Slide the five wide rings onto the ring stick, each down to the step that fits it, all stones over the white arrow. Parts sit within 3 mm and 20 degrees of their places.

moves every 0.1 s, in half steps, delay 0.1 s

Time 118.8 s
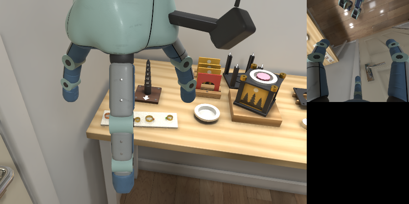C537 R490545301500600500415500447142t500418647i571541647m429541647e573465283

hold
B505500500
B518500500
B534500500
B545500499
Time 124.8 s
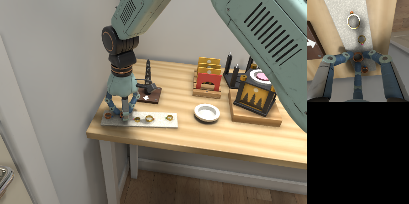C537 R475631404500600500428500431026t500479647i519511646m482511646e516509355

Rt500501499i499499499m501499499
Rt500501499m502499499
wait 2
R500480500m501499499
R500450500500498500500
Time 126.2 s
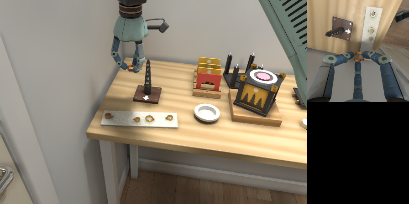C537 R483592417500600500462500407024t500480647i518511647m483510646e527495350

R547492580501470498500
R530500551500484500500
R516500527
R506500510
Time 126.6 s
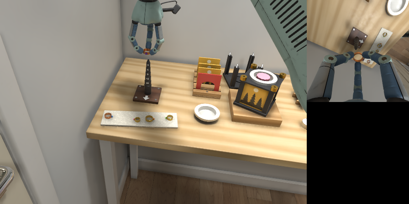C537 R493590434500600499484499401024t500480647i518511647m483510646e530502359

R501500502
hold
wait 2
Rt500502499i498498499m501500500
hold
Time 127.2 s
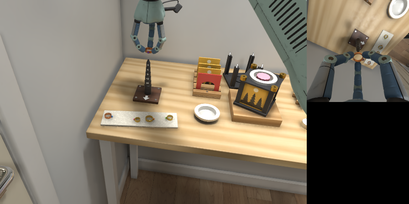C537 R493590435500600500484500401024t500480647i518511647m483510646e530503360

hold
R498522499
R496546499
R498562499
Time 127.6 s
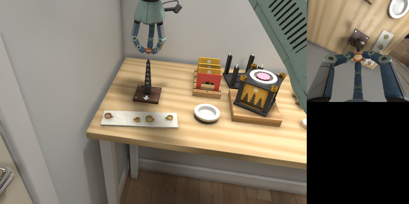C537 R493591435500600500484500401024t500481646i518511647m482511646e530504360

R498568501
R500572500
R500570500
R500562500
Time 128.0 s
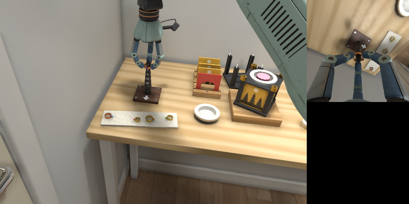C537 R493606435500600499484499401024t500481646i518511647m482511646e528509363

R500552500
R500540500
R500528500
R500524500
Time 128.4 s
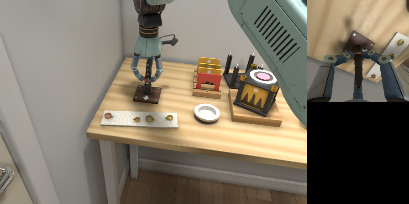C537 R493617435500600500484500401024t500481646i518511647m482511646e527514366

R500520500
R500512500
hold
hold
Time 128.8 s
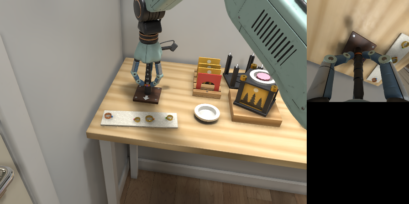C537 R493621435500600500484500401024t500481646i518510647m482511646e527516367

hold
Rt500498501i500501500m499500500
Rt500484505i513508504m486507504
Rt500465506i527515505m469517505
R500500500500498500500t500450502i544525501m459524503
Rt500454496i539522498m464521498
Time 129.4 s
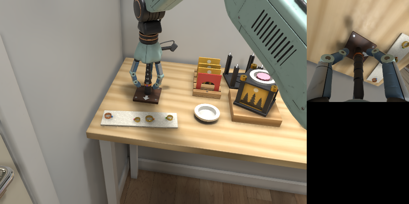C537 R493621435500600500485500401065t500458652i534520651m464520651e527516367

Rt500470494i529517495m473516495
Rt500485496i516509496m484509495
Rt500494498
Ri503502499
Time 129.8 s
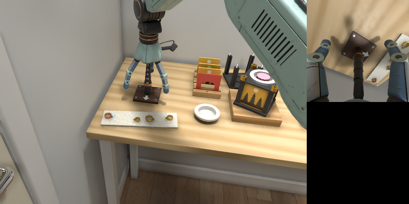C537 R493621435500600500485500401142t500419647i569540647m432540648e527516367

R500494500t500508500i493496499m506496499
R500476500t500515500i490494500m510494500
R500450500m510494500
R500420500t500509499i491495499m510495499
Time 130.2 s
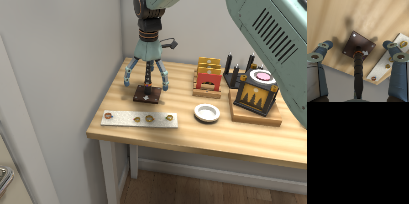C537 R493618435500600500485500401127t500429647i563536647m438536647e527515366

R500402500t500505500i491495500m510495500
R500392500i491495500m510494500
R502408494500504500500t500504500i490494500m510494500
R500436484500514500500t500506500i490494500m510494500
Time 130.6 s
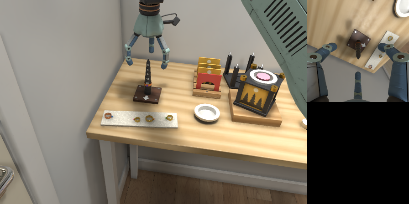C537 R493597435500600500485500401107t500436647i553531647m449530647e529506362

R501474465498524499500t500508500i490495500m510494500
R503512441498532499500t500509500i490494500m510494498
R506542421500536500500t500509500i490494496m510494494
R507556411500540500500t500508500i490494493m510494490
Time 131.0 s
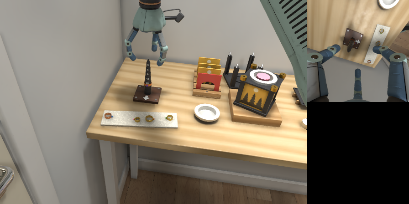C537 R494594425500600500466500406082t500445647i541524647m461523646e531498356

R505566408500540500500t500508500i490494489m511494488
R505576417500538500500t500511495i490494489m510494491
R505586425498538499500t500512492i490495492m510495495
R504594445498534501500t500512489i491495496m503498498
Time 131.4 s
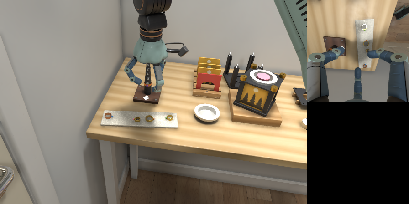C537 R495609407500600501440501420054t500457645i528516635m474515634e531491349

R501592465499526502500t500512490i498499499m504498500
R500570485500514500500t500510493i497498500
R501544496t500508496m502499500
R500522500t500506499
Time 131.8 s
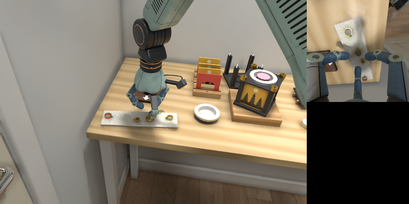C537 R495626400500600500428500431037t500471633i523513633m478513633e527496352

R500510500t500497502i495497497m505497497
Rt500492503i499500500m500499500
Rt500502499
Rt500505498m498501501
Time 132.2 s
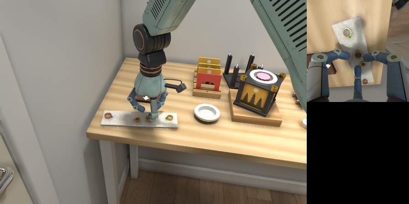C537 R495628400500600500428500431035t500469635i520512632m481511632e526498353

hold
Ri501500500
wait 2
R500514500
R500528500
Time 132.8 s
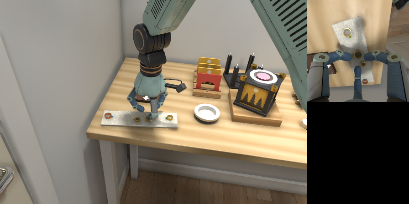C537 R495628400500600500428500431033t500475633i521512633m479512633e526498353

R499530502
R499524502
R500518500
R501514498
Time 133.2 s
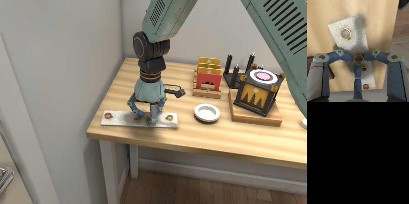C537 R495634400500600500428500431033t500475633i521512633m479512633e524502355

R500506500
hold
hold
Rt500505500i496498500m504498500
hold
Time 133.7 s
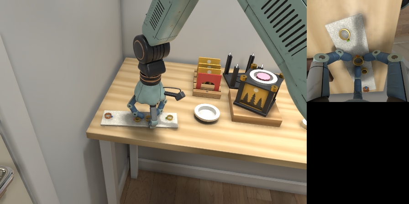C537 R495635400500600500428500431032t500476632i521512632m479512632e524503356

hold
Rt500503500i496498500m504498500
Rt500503500m504498500
Ri496498500
Rt500499499i499499499m501499499
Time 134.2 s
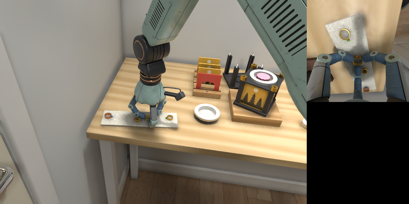C537 R495635400500600500428500431022t500481633i517510632m484509633e524503356

Rt500499499
Ri499499499
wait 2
R500478500
R500454500500502500500
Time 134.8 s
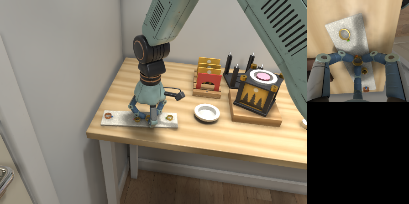C537 R495635400500600500428500431022t500480632i517509632m484509632e524503356

R499432502500514500500
R501422504500530500500
R500418508500552500500
R500418515498570499500
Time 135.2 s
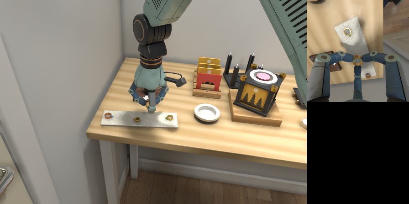C537 R495620401500600500418500443022t500480632i517509632m484509632e527495351

R498420522498580499500
R498422531499584502500
R498428541499584502500
R497440553500582500500
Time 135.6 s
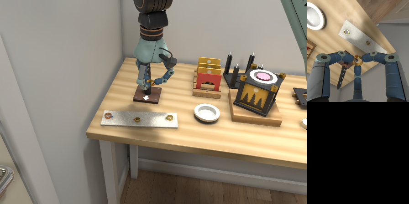C537 R495603406499600500400499499022t500480632i517509632m484509632e531489346

R495454567500584500500
R493466575500584500500
R494482577500576500500
R495492581500568500500
